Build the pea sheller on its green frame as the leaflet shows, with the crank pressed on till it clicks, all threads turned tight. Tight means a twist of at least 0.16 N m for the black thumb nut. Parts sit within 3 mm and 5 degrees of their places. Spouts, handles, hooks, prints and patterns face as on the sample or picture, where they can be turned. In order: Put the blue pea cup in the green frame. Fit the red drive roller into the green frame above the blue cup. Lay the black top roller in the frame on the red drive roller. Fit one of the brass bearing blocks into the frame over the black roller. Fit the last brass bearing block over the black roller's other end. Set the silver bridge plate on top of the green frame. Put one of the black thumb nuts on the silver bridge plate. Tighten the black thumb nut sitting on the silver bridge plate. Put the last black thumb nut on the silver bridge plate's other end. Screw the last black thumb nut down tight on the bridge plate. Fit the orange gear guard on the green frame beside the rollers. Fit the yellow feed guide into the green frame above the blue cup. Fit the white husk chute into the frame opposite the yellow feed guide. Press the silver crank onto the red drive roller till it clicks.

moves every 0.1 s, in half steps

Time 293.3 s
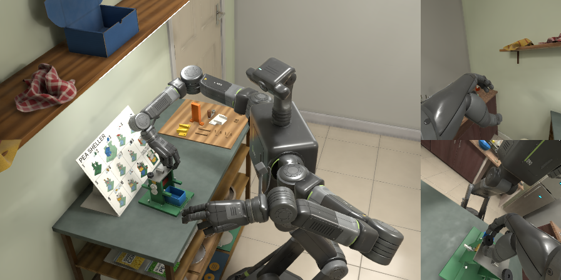C537 R445804620500600499596499470027t515526624i524568625m507568626r490541565l478539560e469740679 L483719462433565535573550547062t515492624i524415625m506415625r490460566l479461559e602739456

R499500502501388503500
R499500502502402501500t500504500i500496500m500496500e474488447
R499500502502426501500t500507498i499496499m499496498
R499498504500456500500t499500500i500499500m500498499
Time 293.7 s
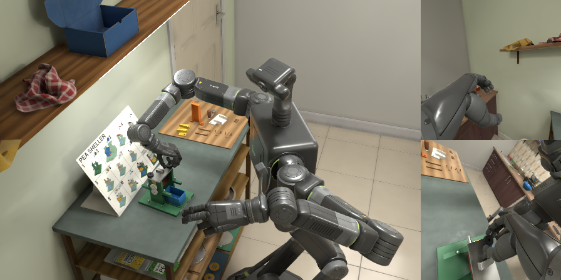C537 R445804620500600499595500531023t515528624i524566625m507566626r490541565l478539560e464738669 L483719462433565535573550547062t515492624i524415625m506415625r490460566l479461559e601740456

R499498502500494500500t500506499i499497499m500497499
R499500504500530500500t501515496i499492498m500493498r500500498l501501498
R499500504500566500500t502526490i498487496m499488495r500500497
R501500503500592500500t503527490i498487496m499487495l501500497e523506546
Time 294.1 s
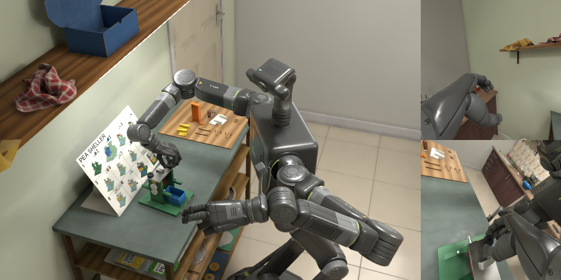C537 R445804620500600499597500523018t515531624i523563625m506564624r490541564l479539558e464739670 L483719462433565535573550547062t515492624i524415625m506415625r490460566l479461559e601740456

R501498503500608500500t503523492i499489497m499488496r500500497l501500497
R501498503500614500500t502517495i499492498m500491497r500500497e545502572
R501500503498616499500t502512497i499495499m500494498l500500498
R499500502498616499500t501508498i499498499m500496499r500500497l500500498e564500581
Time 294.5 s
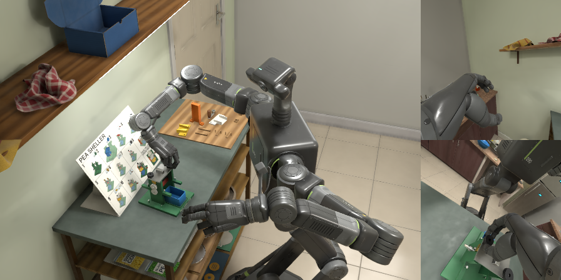C537 R445804620500600500587500451018t515530624i524562625m506563625r490541561l479539555e472740683 L483719462433565535573550547062t515492624i524415625m506415625r490460566l479461559e602739456

R499500502498618499500t502506498i500499499m500497499l500500498
R499500502500616500500t502505499i500499500m500498499r500501497l500501498
R499500502500618500500t501504499i500499500r500501499e578500569
R500500500500612500500t501506499i499497500m500496499r499502499l500501499
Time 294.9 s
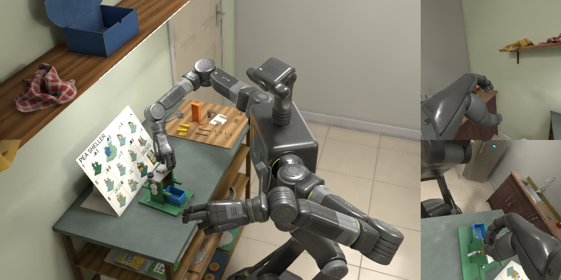C537 R445804620500600500526500403019t515530624i524564625m507564625r490541558l479540553e487740698 L484719462433565535573550547062t515492624i524415625m506415625r490460566l479461559e602739456

R500500500498600499500t501508498i499496499l500501499
R499500502498588499500t502508498m499494498r500501499e547490529
R497500501500582500500m499495498r500501499l500501499
R498500499501578498500t502506499i500497499m500496499
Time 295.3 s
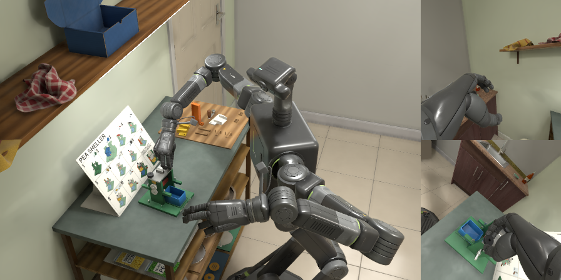C537 R446804620500600499470499405019t515530624i524563625m506564625r490542557l478541552e497738704 L484719462433565535573550547062t515492624i524415625m506415625r490460566l479461559e602739456

R498500499501576498500t501504499i500498499m500497499r500500501l500500501
R497500501501578498500r500499502l501499502
R497500501500580500500t502505499m500496499
R497500501500584500500t502506499i499497500
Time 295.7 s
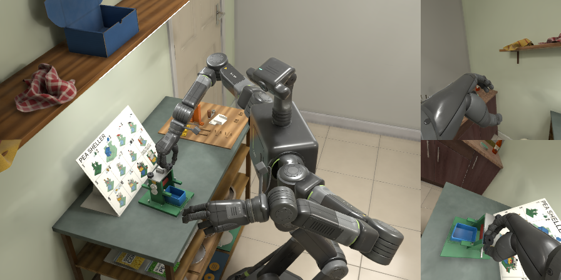C537 R446804620501600500422500437019t515530624i524564625m506564625r490542558l479541553e498738705 L484719462433565535573550547062t515492624i524415625m506415625r490460566l479461559e602739456

R498500499500588500500t502509498i499495499m500494498r500500499l500500499
R498500499500600500500r500501498l500501499
R496500501500608500500t501506499i499496499m499495498
R496500501501616498500t501504499i499497499e401484412
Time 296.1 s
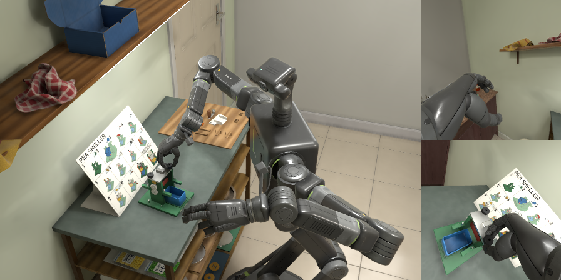C537 R446804620500600499400500496019t516530624i524563625m507564625r490543557l478542552e487737697 L484719462433565535573550547062t515492624i524415625m506415625r490460566l479461559e602739456

R496500501501616498500t501503499i500498499m500497499r500500501l500499501
R497500501501612498500r500499502e417490400
R499500502502598501500t501502500i500499500m500498500r500499501
R499498502502574501500t500501500i499500500m499500500r500500499l500501499
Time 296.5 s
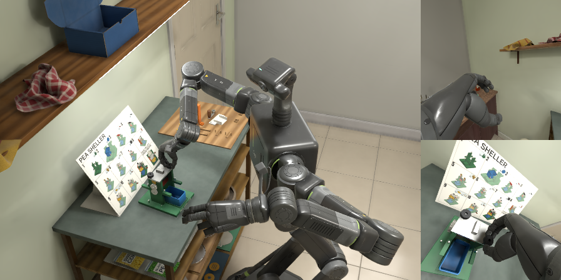C537 R445804620500600499424500565020t515529624i524563625m507564625r490542558l478541553e470735680 L484719462433565535573550547062t515492624i524415625m506415625r490460566l479461559e602739456

R499498502501546498500t501500500i499501500m499501500
R499500502501522498500t500499500i500502500m500502500r500501499
R499500504t500498500i500502500
Rt500498500i500503500m500502500
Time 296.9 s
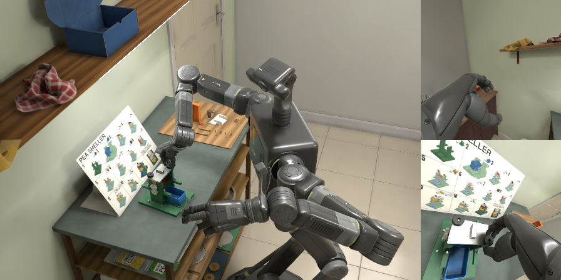C537 R445804620500600500439500579022t515528624i523565625m506566625r490543557l478542552e467736675 L483719462433565535573550547062t515492624i524415625m506415625r490460566l479461559e602739456

Rt500498500r500499502l500500501
Rr500500503l501497503
R497500501498488499500r500498506l501499503
R497500501498472499500r500500504
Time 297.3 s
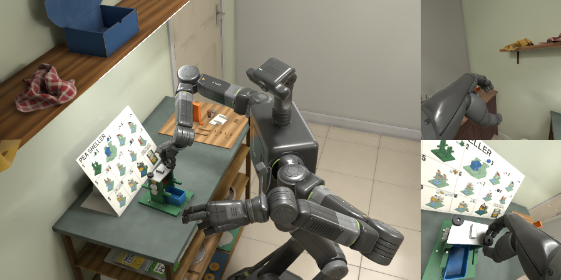C537 R445804620500600500437500578026t515526624i523567625m506567625r490542560l478540554e468736676 L484719462433565535573550547062t515492624i524415625m506415625r490460566l479461559e602739456

R499502502500444500500r499500503l501498503e526492541
R501500504500418500500r500500502l501498503
R501500504500398500500r500500502
R501498503497390501500l500500502e586506595
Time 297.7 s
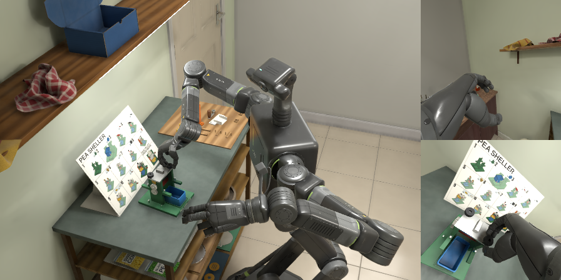C537 R445804620501600500412501547027t515526624i523567625m506567625r490541564l479538557e476736687 L484719462433565535573550547062t515492624i524415625m506415625r490460566l479461559e602739456

R499500502497386501500r500499501
R499498502497388501500
R497500503499396502500r500499501l500501501
R497498501499404502500e562506542
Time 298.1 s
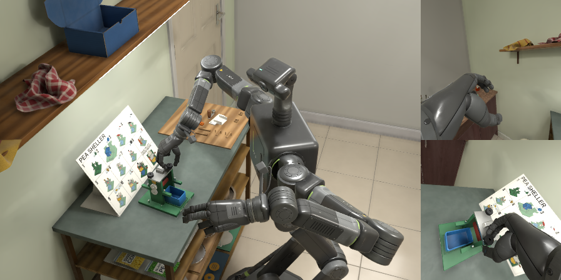C537 R446804620500600500406500465027t515526624i523567625m506567625r490540565l479538559e493739702 L484719462433565535573550547062t515492624i524415625m506415625r490460566l479461559e601740456

R497500501498412499500
R496498501498418499500
R496500501498424499500
R496500501499424502500
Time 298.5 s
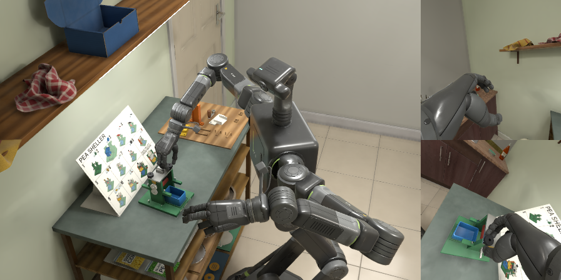C537 R446804620500600500439500421026t515526624i523568625m506567625r490540566l479539560e498739705 L484719462433565535573550547062t515492624i524415625m506415625r490460566l479461559e602739456

R497500501500422500500m501501500
R498500499500418500500m501502500
R498502499500414500500m501503500
R499502497500402500500
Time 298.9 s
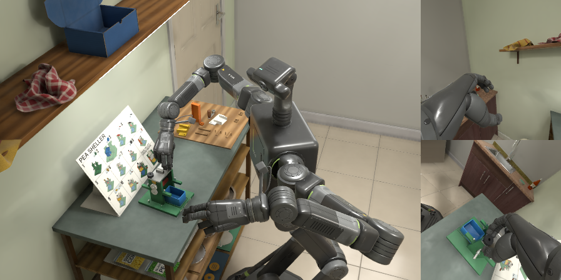C537 R445804621500600500488500401027t515526624i523568625m506568625r490540566l479539560e493739703 L484719462433565535573550547062t515492624i524415625m506415625r490460566l479461559e602739456

R498500499500390500500m500501500
R498498499498382499500e422502436
R498500499498382499500m500499500
R498500499500382500500e424496419
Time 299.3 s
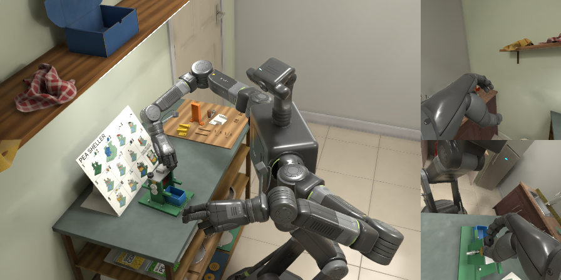C537 R445804620500600499560499420027t515526624i523568625m507569625r490540566l479539560e480740691 L484719462433565535573550547062t515492624i524415625m506415625r490460566l479461559e602739456

R498500499502384501500
R497498501501382503500e442492421
R497500501499384502500
R499500502502388501500e462486432
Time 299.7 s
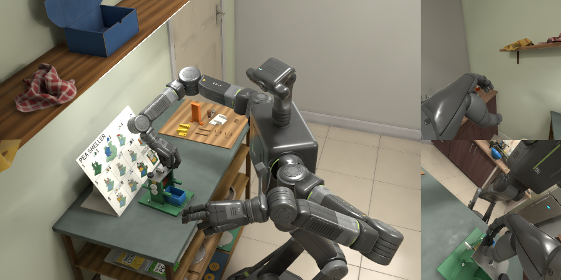C537 R445804620500600498599500486027t515526624i523568625m507568625r490540566l479539560e468740677 L483719462433565535573550547062t515492624i524415625m506415625r490460566l479461559e602739456

R499500502502396501500t500503500i500498500m500498500
R499498502502420501500t500505499i500499500
R497498501500448500500t501518495i499492498m499493497r500500498l500500498
R499500504500488500500t500501500i500499500m500499500r499500500l501500500
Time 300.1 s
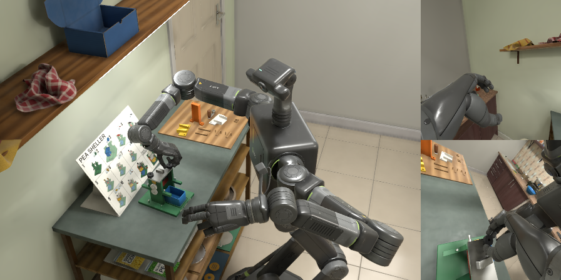C537 R445804620500600499591500541020t516530624i523566625m506565624r490540566l479539559e463739668 L483719462433565535573550547062t515492624i524415625m506415625r490460566l479461559e601740456

R501500504500522500500t501512497i500494499m500495499r500500499l500500499
R501500504500560500500t502523492i499488497m500490497r500500497l500500498e514500528
R499500502500586500500t503529489i498487496m499488495
R499500504500606500500t503524491i498490497m499491496r500500497l501501497e531502557
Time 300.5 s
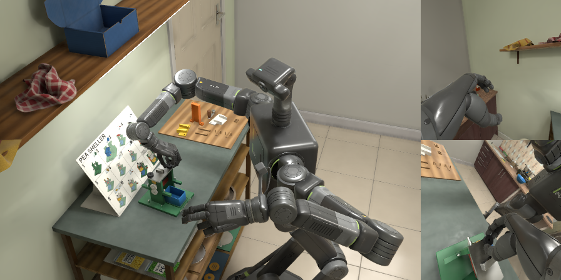C537 R445804620500600499599500511017t514532624i524564625m506563624r490540563l479539557e465739672 L483719462433565535573550547062t515492624i524415625m506415625r490460566l479461559e601739456

R501500503500616500500t504521493m499491497r500500497
R501500503500616500500t503516495i499492498m500493498l501501498
R501500503498616499500t503513496i499494498m500495498r500500497l500500498e562502580
R501500503498616499500t502509497i499495499m501497499l500500498
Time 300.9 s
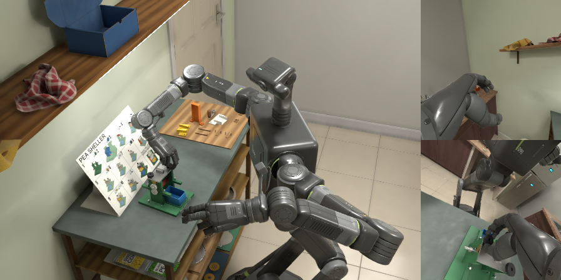C537 R445804620500600500578500438017t515531624i524564625m506563625r490540560l479540554e475740686 L483719462433565535573550547062t515492624i524415625m506415625r490460566l479461559e602739456

R502500501498616499500t502507498i499497499m500498499r500501497l500500498
R502500501500618500500t502505499m500499500l500501498e579496571
R499500502500616500500t503507498m500498499
R500500500500604500500t503510498i500496499m500497499r499502499l500501499
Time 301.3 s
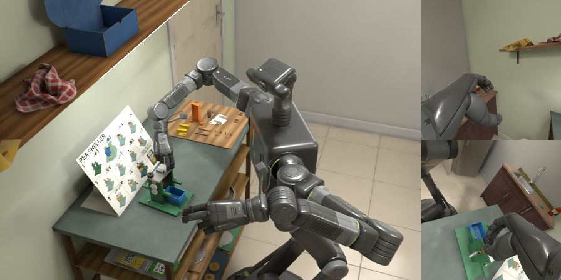C537 R445804620500600500511500401019t514531624i523565625m506564625r490541557l478541552e489739700 L484719462433565535573550547062t515492624i524415625m506415625r490460566l479461559e601740456

R500500500500592500500t503511497i500494499m500495499
R500500500500582500500t503513496i499493498m500495498
R500500500500578500500
R500502500500576500500t503511497i499495498m500496498
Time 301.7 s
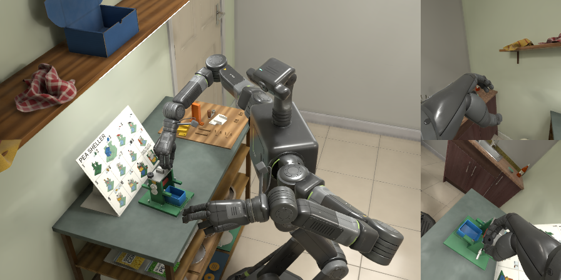C537 R445804620501600500454500411018t515531624i524564625m506564625r490543556l478542551e498739705 L484719462433565535573550547062t515492624i524415625m506415625r490460566l479461559e601740456

R500500500500576500500t503509498i499495499m500496499r500501499
R500500500502578501500t503510498i499494499
R498500499502580501500t503512497m500495499
R498500499502586501500t503510497
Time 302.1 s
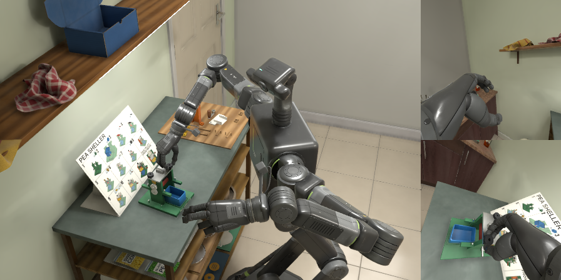C537 R446804620501600499416500446018t515532624i524565625m506564625r490543556l478542551e497739705 L484719462433565535573550547062t515492624i524415625m506415625r490460566l479461559e601740456

R496500499502598501500t503507498i499495499m500496499e433488454
R496500499502608501500t503504499i499496499m500498499
R496500499502612501500t502503499i499497499r500499501l501500501e402480416
R496500499502614501500t502503499m500499499r500499503l501499502
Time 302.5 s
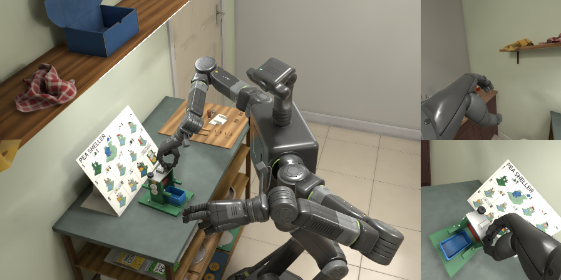C537 R446804620500600498401501512019t516530624i523565625m506564625r490543556l478542551e483737694 L484719462433565535573550547062t515492624i524415625m506415625r490460566l479461559e602739456

R496500501503610499500i500498499m500499500r500499504l501499503e414490404
R497500501503602499500t501504499r500499502l500499501
R497498501503580499500t500502500i500499500r500500498l500501499
R497498501503552499500t501500500i500501500m500501500r500500498l500501498e470494450
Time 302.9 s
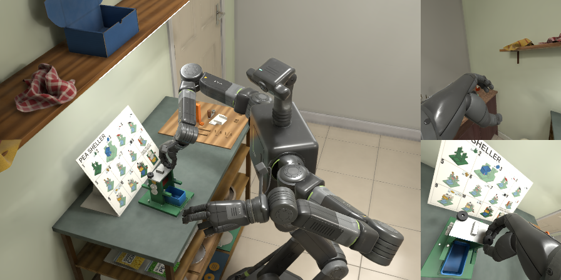C537 R446804620500600498426501568020t515530624i524565625m506564625r490542559l478540554e469737678 L484719462433565535573550547062t515492624i524415625m506415625r490460566l479461559e601739456

R497500501503526499500t501499500i500502500m500502500
Rt501498500i500503500m500503500r500501499
hold
Rt501499500m500501500
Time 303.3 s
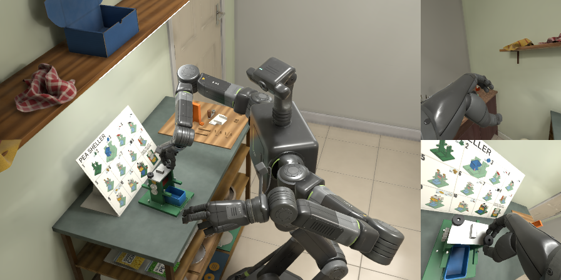C537 R445804620500600500439500579025t515527624i524568625m506567625r490543557l478541552e467736675 L484719462433565535573550547062t515492624i524415625m506415625r490460566l479461559e602739456

Rt500499500r500499502l500500501
R499500502500490500500t500499500r500498504l500499504
R499500502500476500500m500501500r500499504
R499500504500450500500t500499500r500500504l501498505
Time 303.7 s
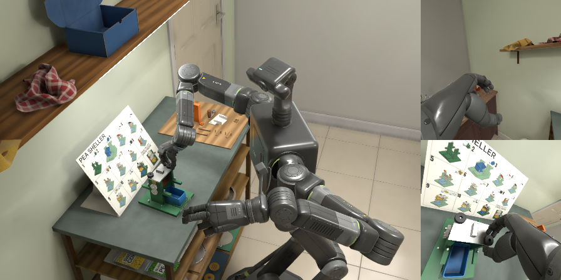C537 R445804620500600500431500572026t515527624i524568625m506568625r490541561l478540555e468736676 L484719462433565535573550547062t515492624i524415625m506415625r490460566l479461559e602739456

R499500504499424502500r500500504e543492561
R499500504497402501500r500500502l501499503
R501500503498390499500r500500502
R499498502500386500500r500500502l500500501e593512595
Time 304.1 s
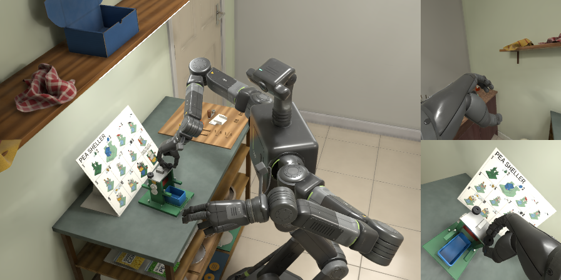C537 R446805620501600500401501514027t515526624i524568625m506568625r490541564l479539559e479736691 L484719462433565535573550547062t515492624i524415625m506415625r490460566l479461559e601740456

R499498502499386502500l500500501
R497498501499394502500r500499501
R497500503497404501500
R497500503498412499500e545502528
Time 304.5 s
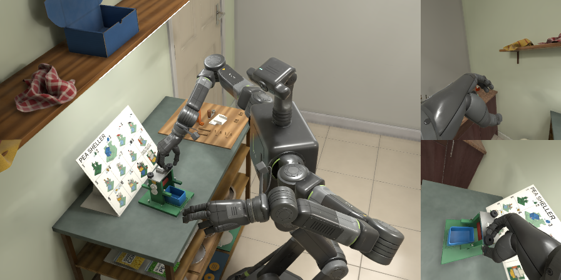C537 R446805620500600500415500447027t515526624i524568625m506568625r490540566l479539560e495739704 L484719462433565535573550547062t515492624i524415625m506415625r490460566l479461559e602739456

R496498501498420499500
R496498501498424499500
R496500501498426499500
R497502501500424500500
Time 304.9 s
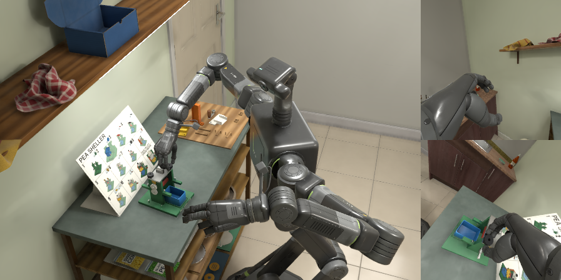C537 R445804620500600499452500412026t515526624i524568625m506567625r490540566l479539560e498738705 L484719462433565535573550547062t515492624i524415625m506415625r490460566l479461559e602739456

R498502499499422502500
R498502499500418500500m500502501
R498502499500410500500
R498500499500396500500
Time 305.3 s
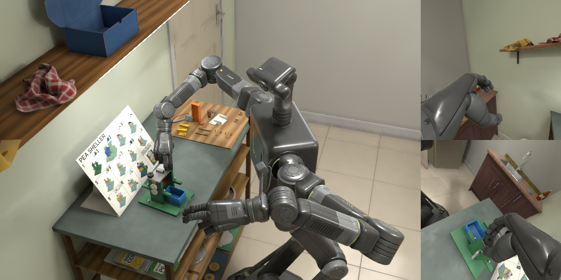C537 R445804621500600500498500400027t515526624i524568625m506568625r490540566l479539560e492739701 L484719462433565535573550547062t515492624i524415625m506415625r490460566l479461559e602739456

R498500499500386500500e427500442
R498500499500382500500m500499500
R498500499500382500500
R498498499500382500500e428500419
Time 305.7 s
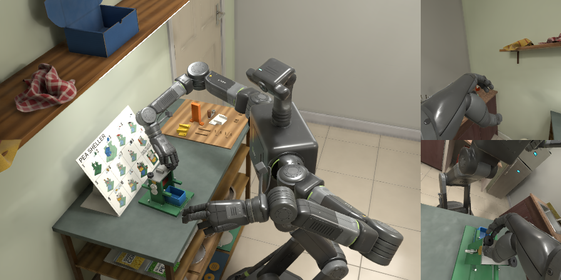C537 R445804620500600499575499434027t515526624i524568625m506568626r490540566l479539560e477740689 L483719462433565535573550547062t515492624i524415625m506415625r490460566l479461559e601740456

R498500499500382500500
R497500501501382503500e443490418
R499502502501386503500
R499498502501392503500m500499500e465488435
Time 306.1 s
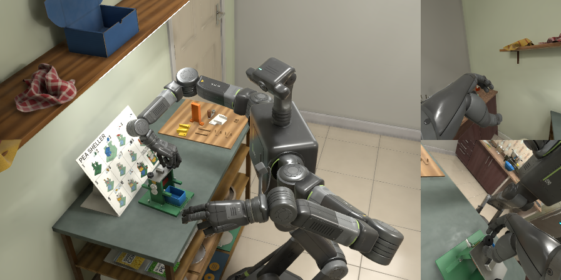C537 R445804620500600499600500506027t515526624i524568625m506567626r490540566l479539560e467739675 L483719462433565535573550547062t515492624i524415625m506415625r490460566l479461559e602739456

R499500502502410501500
R499498502502434501500t501511498i499495499m500494498r500500499l500500499
R499500504500472500500t500502500i500498500m500497500r500500501l501500500
R499500502500508500500t500507498i500497499m500496498r499500500
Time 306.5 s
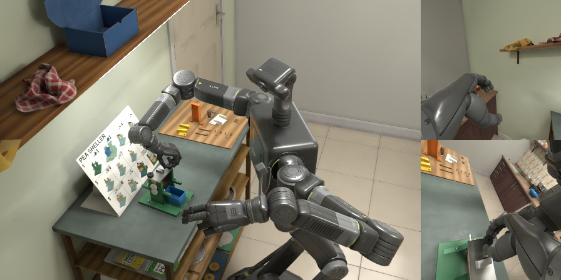C537 R445804620500600499591500542021t516529624i523565625m506564625r490540566l479539559e463738668 L483719462433565535573550547062t515492624i524415625m506415625r490460566l479461559e601739456

R499500504500548500500t501520494i499492498m500491497r500500498l500501498e509498518
R499500502500578500500t502527489i498488496m499488494r500500497l500500497
R501500503500598500500t503526490m499488495r500500497l501500497
R501500503498610499500t502522492i499490497r500500497l501501498e537508565
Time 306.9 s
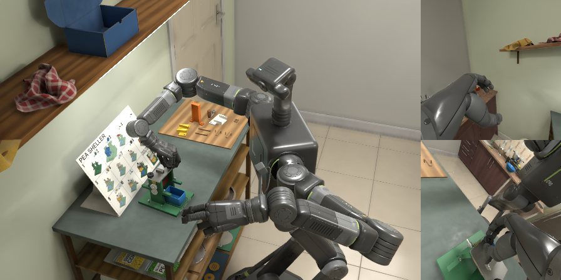C537 R445805620500600500600500490017t516532623i523563624m506564624r490540563l479539557e466739674 L483719462433565535573550547062t515492624i524415625m506415625r490460566l479461559e602739456

R501498503498616499500t501516495i499493498m500490497r500500497l501501498
R501498503498618499500t501517495r500500497l500500498
R502500501500616500500t501513496i499495499m500492497r500500497l500500498e566500579
R500500500501616498500t501511497i500496499m500494498l500500498
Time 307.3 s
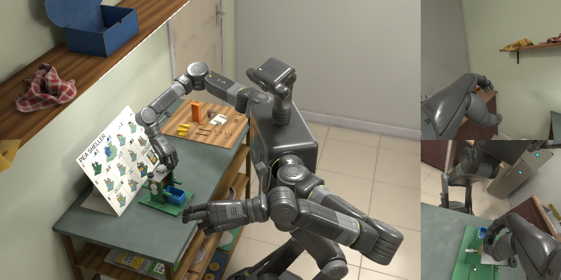C537 R445804620500600500563500422018t515531624i523563624m506563625r490540559l479540554e477740689 L484719462433565535573550547062t515492624i524415625m506415625r490460566l479461559e602739456

R499500502501616498500t501509497i500498499m500495498r500501497l500501498
R499500502498616499500l500501498e579500567
R500500500497610501500t501510497m500494498
R500500500500596500500t502513496i499495499m500492497r500501499l500501499
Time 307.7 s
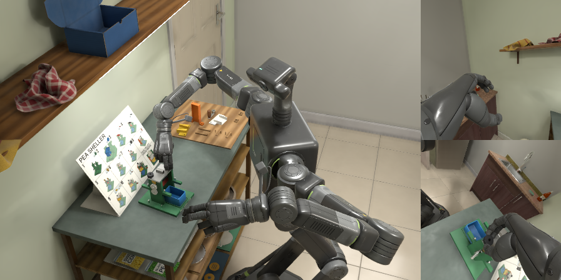C537 R445804620500600499492499400018t515531624i524564624m507564625r490541557l478541552e491739701 L484719462433565535573550547062t515492624i524415625m506415625r490460566l479461559e602739456

R500500500500584500500t502518494i499493498m499490496
R498500499500580500500t503518494m499489496r499502499
R497500501500578500500m499490496
R497500501501578498500t503517495i499494499
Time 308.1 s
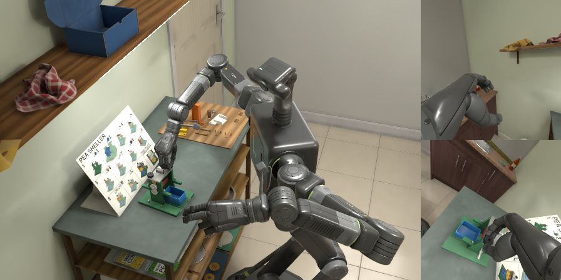C537 R446804620500600499443499418017t515531623i524563624m506564625r490543556l478542551e498739705 L484719462433565535573550547062t515492624i524415625m506415625r490460566l479461559e602739456

R498500499501578498500t503516495
R498500499501582498500t502515496
R498500499501586498500t502512497i499495499m499492498e463490477
R497500501501594498500t502510498i499496499m500493498
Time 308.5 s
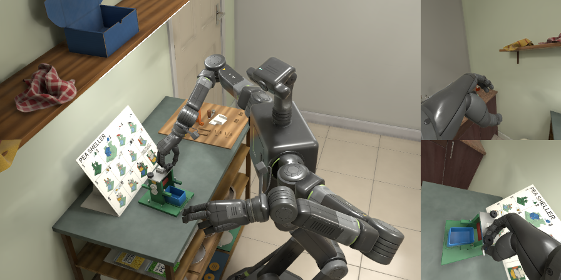C537 R446804620500600499408500460018t516531624i523564625m506564625r490543556l478542551e496739704 L484719462433565535573550547062t515492624i524415625m506415625r490460566l479461559e602739456

R497500501501602498500t501507498i500498499m500494498
R496500501502612501500t501505498i500498499m500495498e405484419
R496500501503616499500t501503499i500499499m500496498
R497500501503614499500t501504499r500500501l501500501e406486397
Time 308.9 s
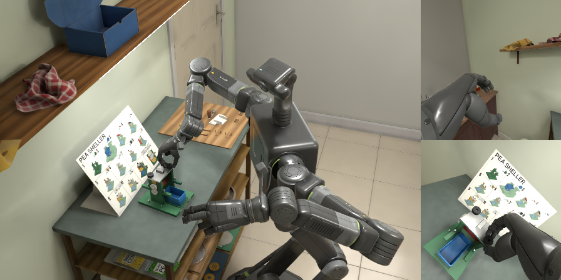C537 R445804620500600498405500532019t515530624i524563624m507564625r490543556l478542551e480736691 L484719462433565535573550547062t515492624i524415625m506415625r490460566l479461559e602739456

R497500501503610499500t502507499m499495498
R497500501503590499500t501503499m499497499l500499500
R499500502501566498500t502500500m500499500r500500499l500500499
R499498504500536500500t503498500i500502500m500501500
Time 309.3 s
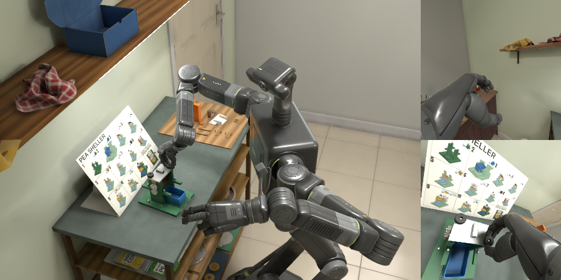C537 R445804620500600499433501575020t512529624i524563624m506565625r490543557l478541551e468737677 L483719462433565535573550547062t515492624i524415625m506415625r490460566l479461559e602739456

Rt503498500i500503500m500502500
R499498502m500502500
Ri500500501
Rt501500500i500499500
